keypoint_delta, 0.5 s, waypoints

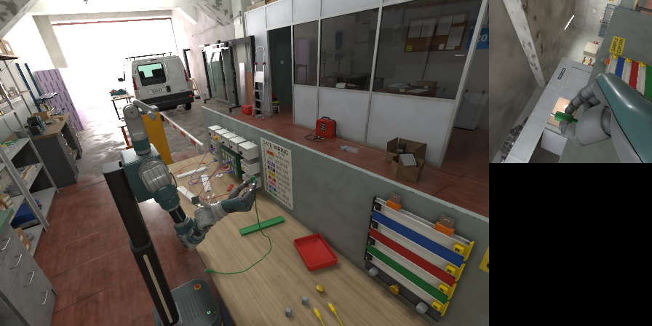R -21 439 740, 65 -49 59, 65 -5 -76, 3, tips 16 34 124, 16 59 126, 7 45 63, -10 43 57, -22 42 51. Base. Camera 1763, -5 44 90, 99 11 0

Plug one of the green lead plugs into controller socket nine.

R534512574440560562443562581t501515495i502486495m500500500r500501499l500500500 B500500500
